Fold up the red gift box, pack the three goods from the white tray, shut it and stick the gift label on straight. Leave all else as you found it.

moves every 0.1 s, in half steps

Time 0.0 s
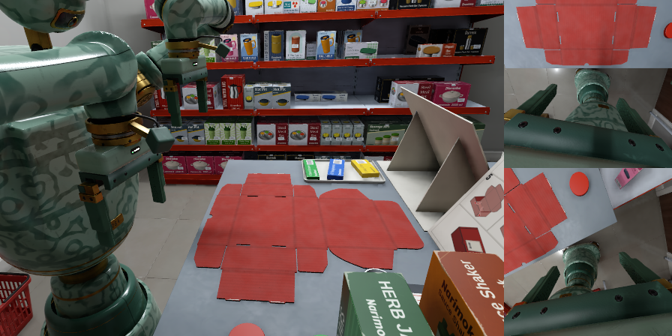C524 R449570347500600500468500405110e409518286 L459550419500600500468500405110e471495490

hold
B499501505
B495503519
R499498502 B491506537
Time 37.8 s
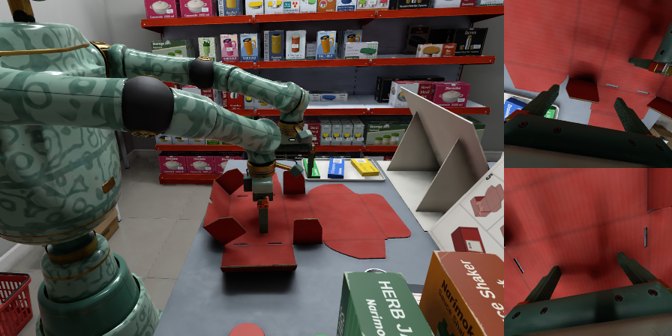C524 R497617416500600500501500400104e453531368 L519604451500600500400500501102e458533487

L464492503501500504500e502480540
L465474501501500511500
L459472497500502515500
L455474496499504518500
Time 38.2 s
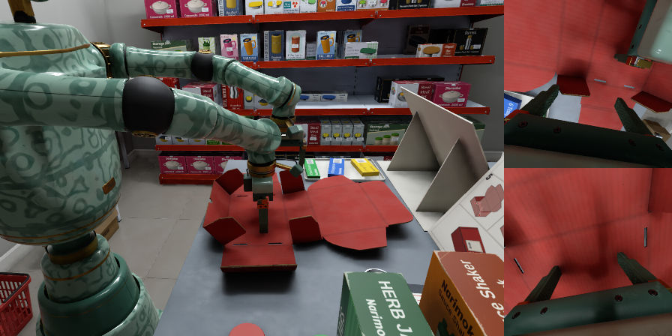C524 R497617416500600500501500400104e453531368 L512599451497600500400497500104e458528494

L451482497499506518500
L449488497500506515500
L447498498501504511500
L451504499500504508500
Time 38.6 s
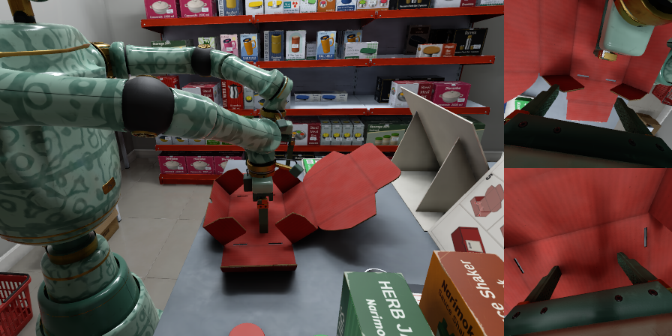C524 R497617416500600500501500400104e453531367 L502595451490599500401490503103e458525500

L467506500
hold
hold
hold
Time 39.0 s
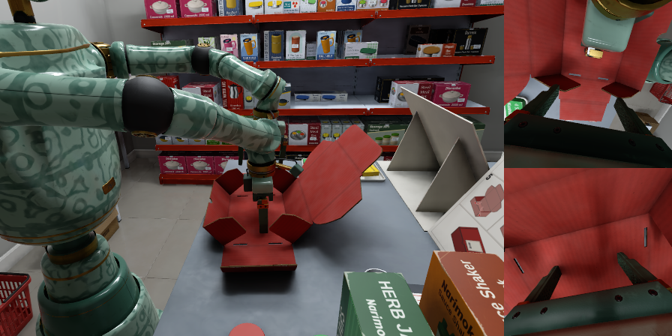C524 R497617416500600500501500400104e453531367 L498595451488599499401488504102e457525502

L477510500501500504503
L460514502501500502507
L466518503501500496500
L485518500500500492490
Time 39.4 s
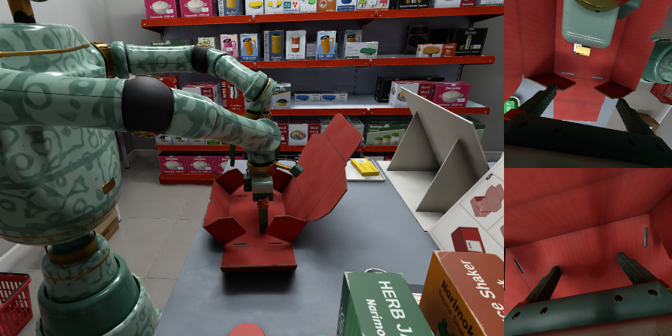C524 R497617416500600500501500400104e453531367 L493596451490599500401490504110e456525506

L500516500
L504514499500502500485
L506516500501502504500
L507516498501500504485
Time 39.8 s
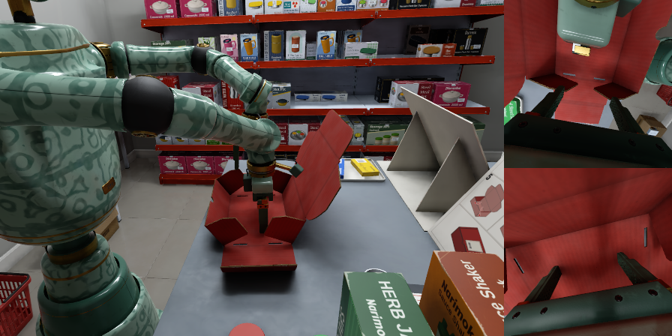C524 R497617416500600500501500400104e453531368 L493597451494600499400494505084e456525507

L507520498
L507520498502500501487
R501518498 L508526500501500498500
R499512498 L506524500501498496488
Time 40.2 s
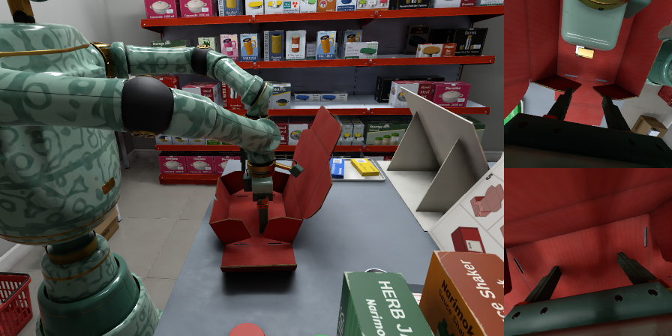C524 R497617416500600500501500400104e453531368 L494598450496600500400496505054e456526506

R497476495 L506530502502496494500
R496434491 L502528499500494494490
R499404487 L502530501501494496500
R497402481502500501460 L501526498502494501496
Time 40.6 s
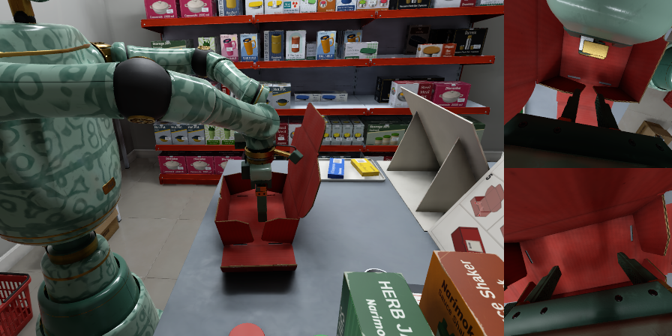C524 R497605414501600500501500400104e453522363 L495600450501600499400501501029e456527507

R495422455505504503460 L502528494501494502500
R496444429510506503460 L501524488
R497472408512508503460 L502526484
R498492400514508504460e477490401 L503526482501500502506
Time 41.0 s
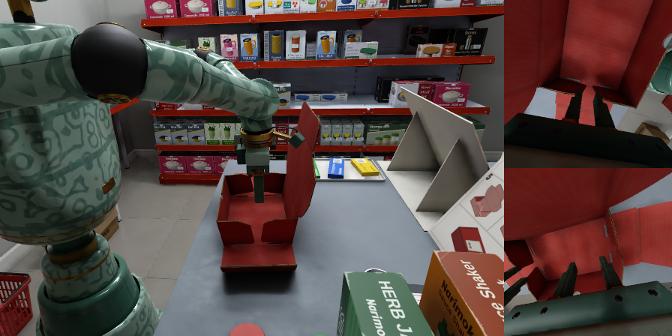C524 R496593401500600506497506400027e451513346 L495601447501600499400501499022e456527505

R498500400514508504473e471496405 L502526486
R499500401515510504500 L503526490
R499500402515510504500 L503524497
R499502402514508504500
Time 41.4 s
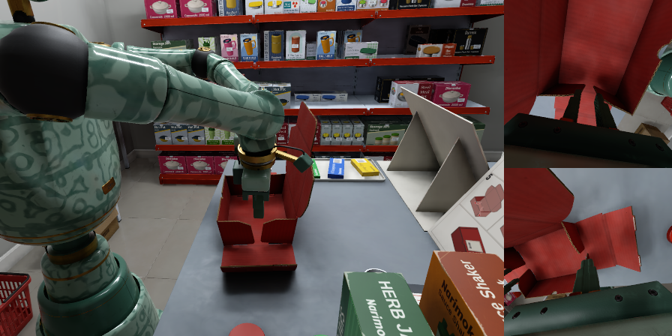C524 R495592380499599517491517402000e444513326 L495602444501600499400501499025e457528502

R499506402514508504500
R501512403514510502500
R502524407514510502500
R502540416514508502500
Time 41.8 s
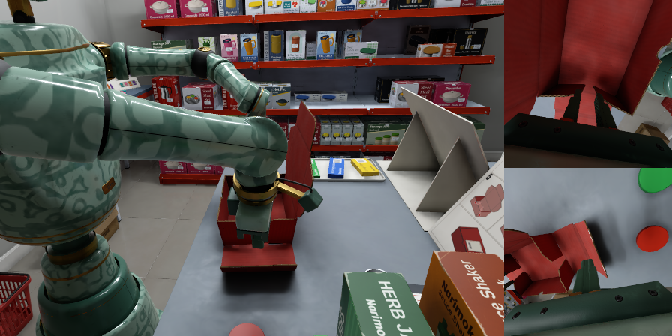C524 R494595359499596528484527405000e434518312 L495602444501600499400501499026e457528502

R503564441514508502500
R505580466512508503500
R504556486508506502500
R503522497
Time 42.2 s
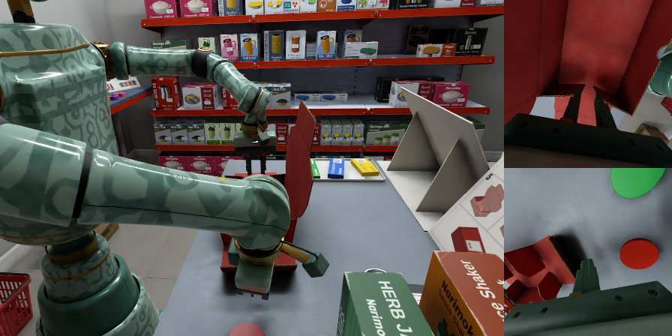C524 R495608350499593536479535409000e432527309 L495602444501600499400501499025e457528502

hold
hold
hold
hold
R503500503
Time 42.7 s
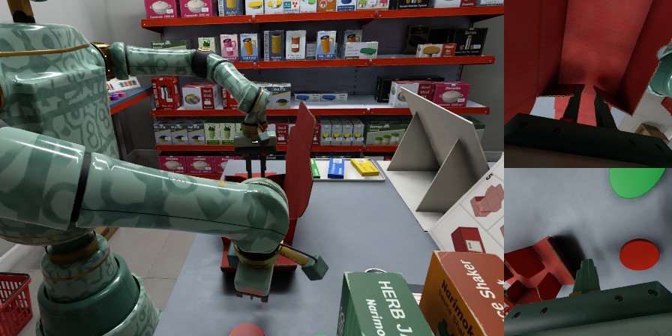C524 R495608350500593536478535409000e432527309 L495602444501600499400501499025e457528502

hold
R503500503
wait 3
R498500501 L498522508 B502500500
R489500503 L490522508 B506500500
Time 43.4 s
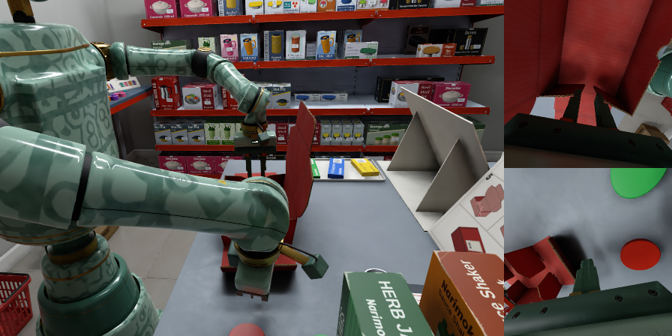C524 R495608350500593536478535409000e432527309 L495602444501600499400501499026e457528502

R483502502 L483520510 B509500500
R481502501 L481520509 B511500500
R479502503 L479520509 B512500500
R481500503 L481522509 B511500500
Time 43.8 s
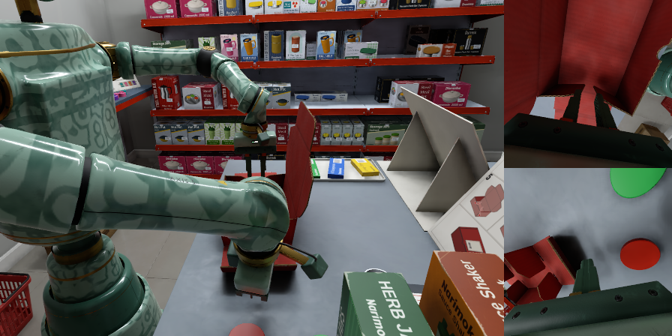C524 R495608350500593536478535409000e433527305 L495602444501600499400501499026e461527504

R487502503 L487522509 B508500500
R493500502 L494520509 B505500500
hold
hold
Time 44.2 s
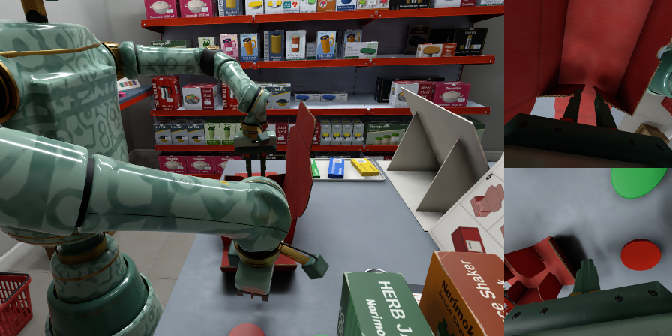C524 R495608350500593536478535409000e434526304 L495602444501600499400501499025e463527505

L501502502500500500500
L503512505501500502500
L504524507
L504524507
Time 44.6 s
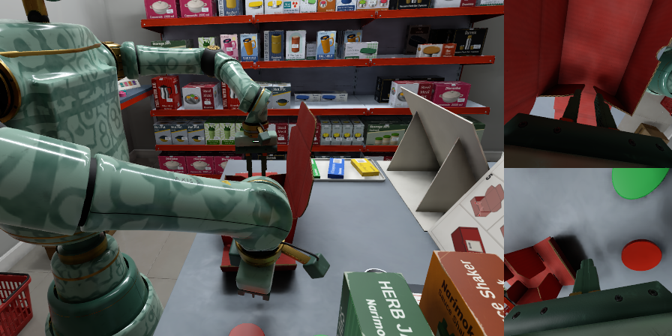C524 R495608350500593536478535409000e435526304 L495602444500600499400500499026e463527505

hold
hold
R500526516512508503500
R498548532521514506500
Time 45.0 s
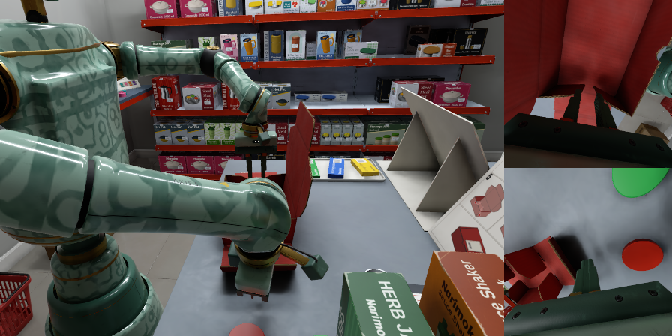C524 R495610351500592539476538411000e434528304 L495602444500600498400500499025e463527505

R498540547516506502500
R502516556505494497500
R502504554495488495500
R501504542489486495500
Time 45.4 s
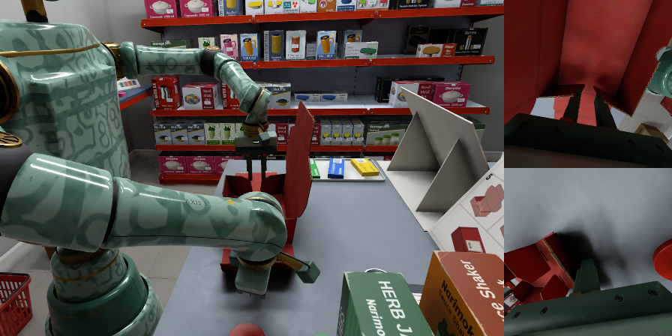C524 R494615362500590544477543412000e437532307 L495602444500600498400500499025e463527505

R503504536485484494500
R503500534487486493500
R502486525497492495500
R502470515507498498510
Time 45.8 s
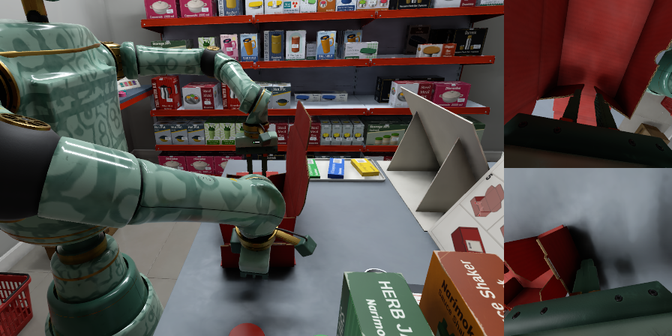C524 R494614368500593538488537408000e441530311 L496602444500600499400500499026e463527505

R501460513513500499500 L498518506
R502456517515498500517
R500458525513496499500
R501464535511492497512
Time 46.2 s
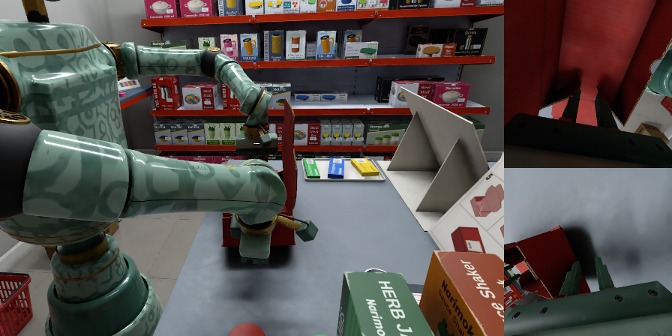C524 R494607371500589545489545411026e439528309 L496603444500600499400500499028e463528505

R499470549508488494500
R501472560503484490504
R501480566499492487500e521484522
R502488569500502485500
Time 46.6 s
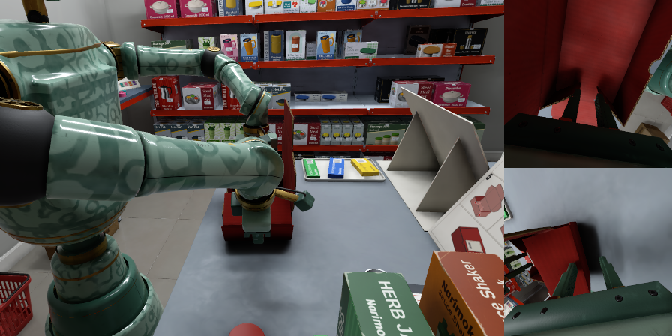C524 R495600383502588548500548412042e442526312 L495603444500600499400500499027e463528505

R504496563498508483500
R506502555495512480500
R508516539492514477500
R508530525488512474504
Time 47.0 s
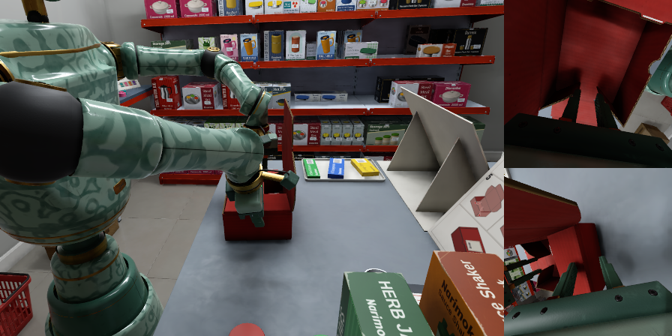C524 R496600395519587545500545411042e445524316 L495603445500600499400500499028e463528505

R505538512482510475500
R505536503477510477500
R505532497473508478500
R506530493471508478496
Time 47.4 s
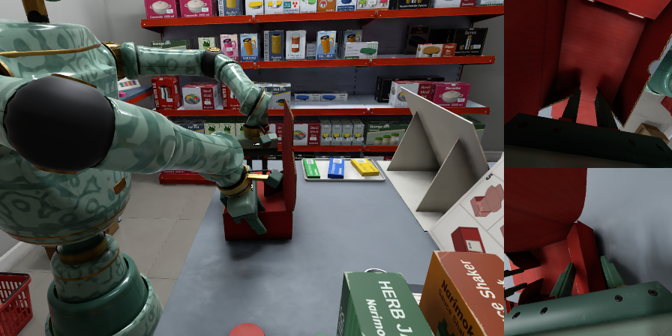C524 R497606397537588530501532405047e449524322 L495603445500600499400500499027e463528505

R507528489471506478500
R507524489472506480493
R506522487472504480500
R507520481470504480488
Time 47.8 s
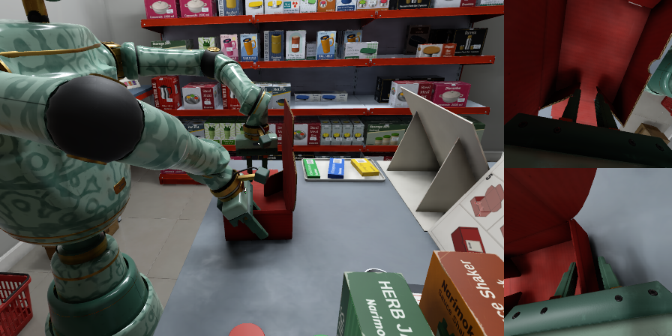C524 R498610396550585514501516401037e453525329 L495603445500600499400500499027e463528505

R504516478473502487500
R502510478476502496494
R502512476477502500500
R502518476479502501500
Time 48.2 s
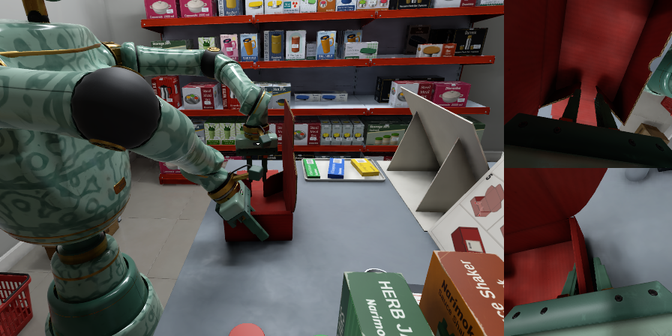C524 R498612394558582499501498400022e456524336 L495603444500600499400500499027e463528505

R502524478485502500500
R502530478
R501530480
R501526480494504500484
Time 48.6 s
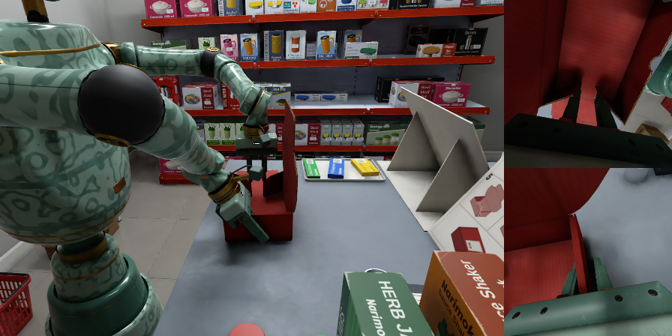C524 R498613393557582496502494400023e457524338 L495603445500600499400500499027e463528505

R503524482
R508524479
hold
R508524479490506497496
hold
R508524479490504497510
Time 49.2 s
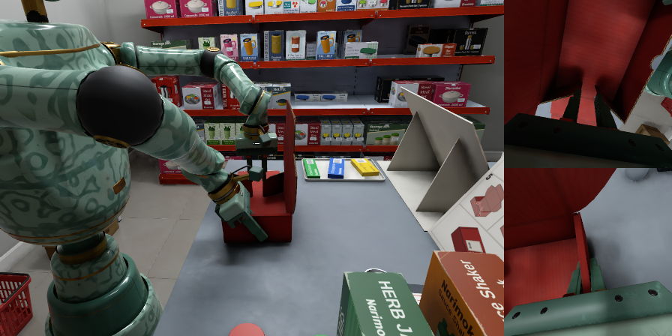C524 R498613393556583497502495400010e456524337 L495603444501600498400501499026e463528505

R507524475490504497505
R508524477
R508522479
R508522479
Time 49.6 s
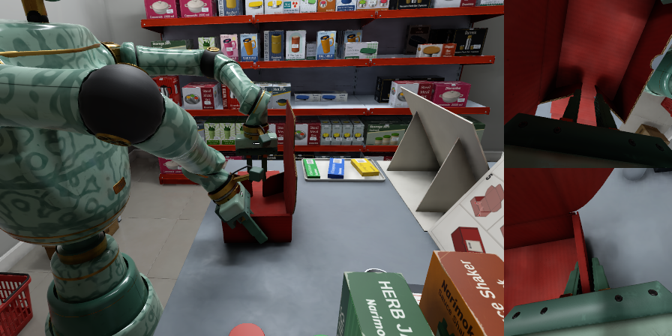C524 R498614393556583495501493400017e457524338 L495603444501600498400501499026e463528505

hold
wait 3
R508528479 L500486523504494501500
R508532479 L499464541504486501500
R508534479 L499462543501476502500
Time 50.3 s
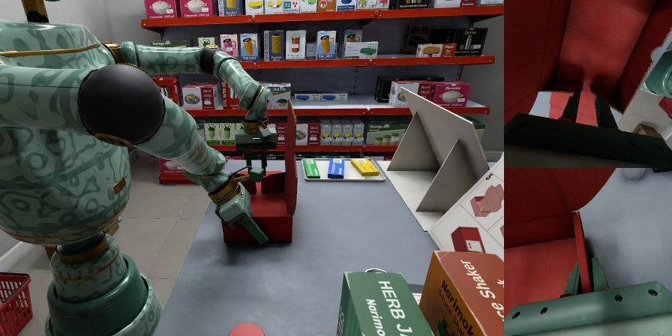C524 R498614392556583495501493400016e457524338 L495599449501600499400501494028e462525509

R507530483497502495500 L503470536501468502472
R507520487505502495500 L505478535501464502500
R508508492512502493484 L505482536501462502500
R508506492510502492500 L502484538502462501500
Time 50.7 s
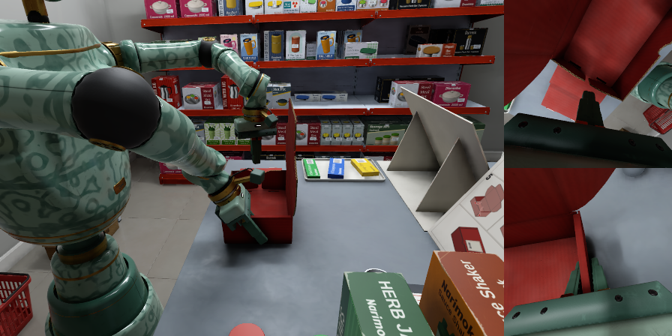C524 R498614392555584499500498400011e455524335 L495594457500600499405500469000e459520516

L502486540502464501500
L501490542502464501500
L501494542499464502500
L501498542499462502500
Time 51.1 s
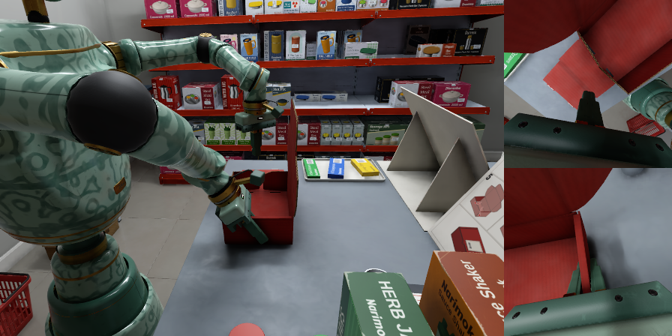C524 R498614392555583500500501400010e455525334 L495592464500600500415500447000e456518522

L501502544500462500500
L499506541502464501500
L500510539502464501500
L502514538500464500500
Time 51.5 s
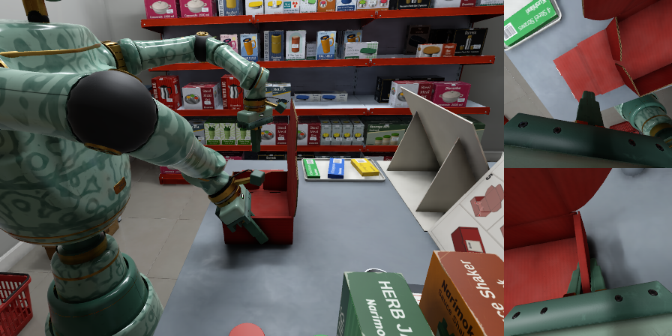C524 R498614392555583500500500400010e455525334 L495592473500600500433500426000e452517528

L502518538500464500500
L501522535500464500500
L501526533500464500500
L501530529499464502500
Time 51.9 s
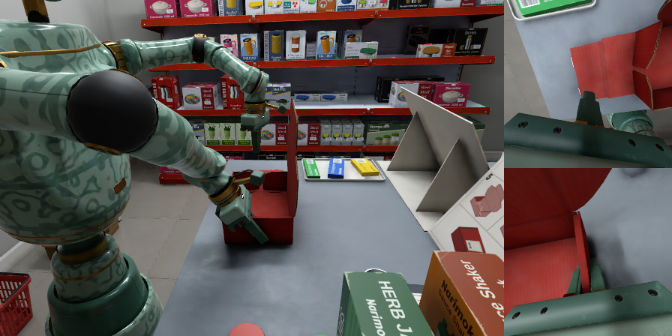C524 R498614392555583500500501400010e455525334 L495597482500600500458500409000e449518532

L501532527500462500500
L502534525502464501500
L500534523500464500500e497506503
L501536521500464500500
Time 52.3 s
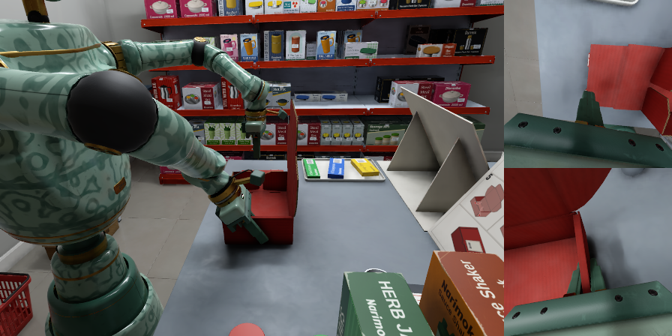C524 R498614392555583500500501400010e455525334 L495604488500600500484500401000e448521533

L501534519500466500500
L499522510500478500500
L501508504
L500500500
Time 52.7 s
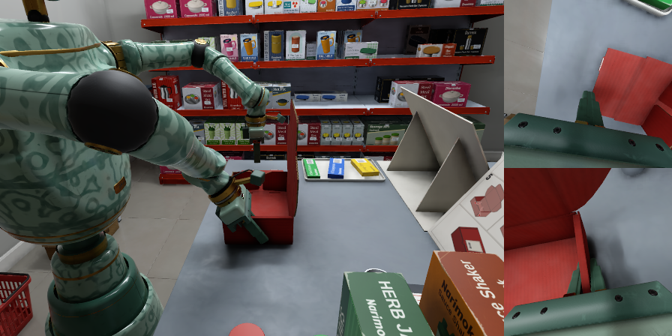C524 R498614392555583500500500400010e455524334 L495609491500600500501500400000e448522534

hold
hold
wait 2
L499500498
hold
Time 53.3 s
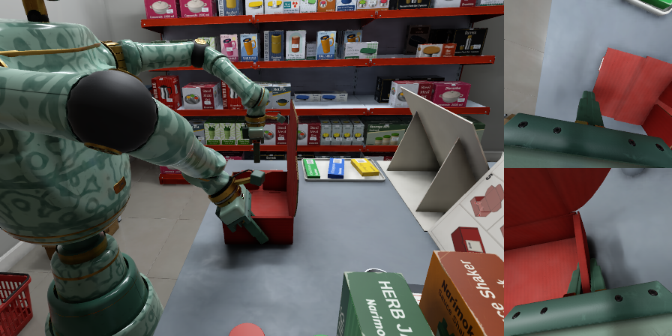C524 R498614392555583500500501400010e455525334 L495609491500600500500500400000e447522534

L501500498
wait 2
L519520505500508500500
L537540510500514500500
L529540508500512500500
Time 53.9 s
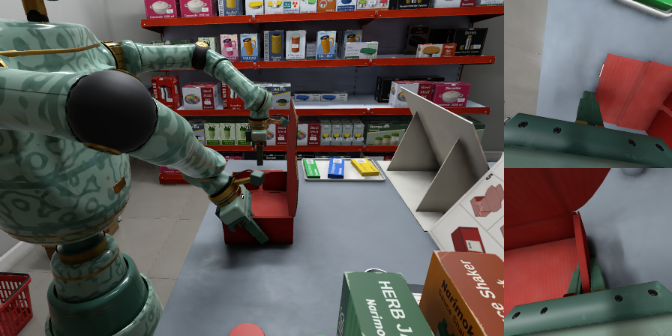C524 R498614392555583500500501400009e455525334 L498613492500600500495500400000e449525532

L512526501
L501518496
L500514492
L500510484
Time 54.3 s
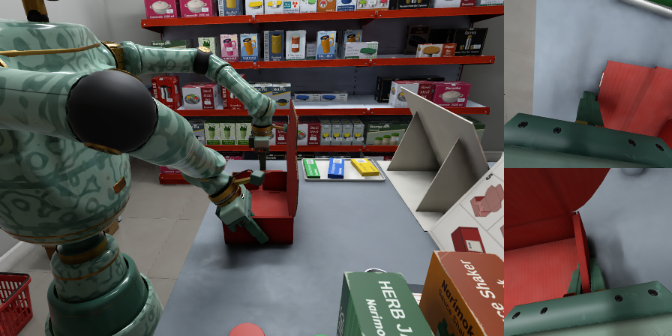C524 R498614392555583500500501400009e455525334 L500618492500600500493500400000e450528530

L500502477
L497496479
L500488485
L499476489
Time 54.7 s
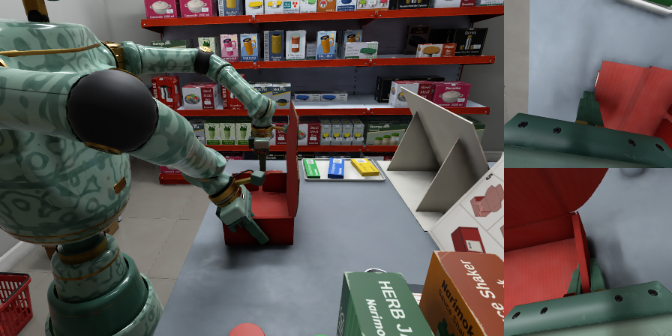C524 R498614391555583499499500400009e455524334 L500617489500600501493501400000e451528529

L499468487
L498460483
L498454475498500501500
L497454464491498502500
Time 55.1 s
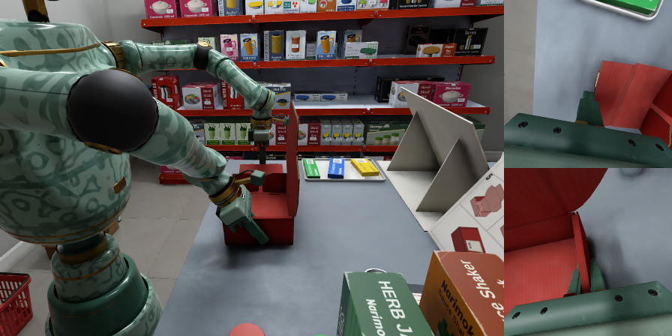C524 R498614391555583499499500400009e455524334 L499609487500600500493500400000e451524529

L496460453483496502500
L494474443475494502500
L494490438472492505500
L494508443467492506500
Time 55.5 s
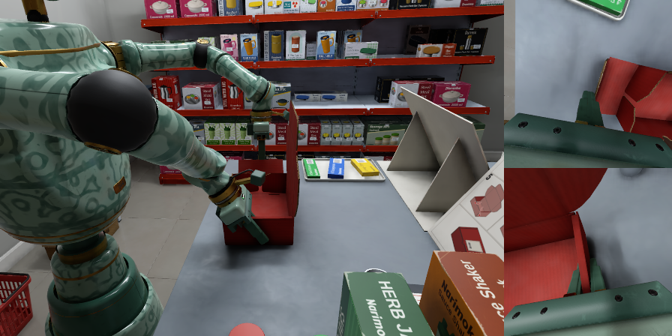C524 R498614391555583499499500400009e455524334 L499603477499599486498486401000e451523530

L497522456466492503500
L499540481470490504500e486536515
L500550500474492505500
L502550509487494503500
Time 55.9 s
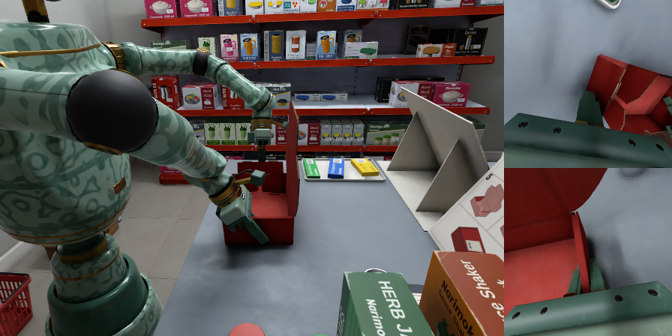C524 R498614391555583499499500400009e455524334 L498610472497594465505465406000e449531532

L502540509
L500524500
hold
hold
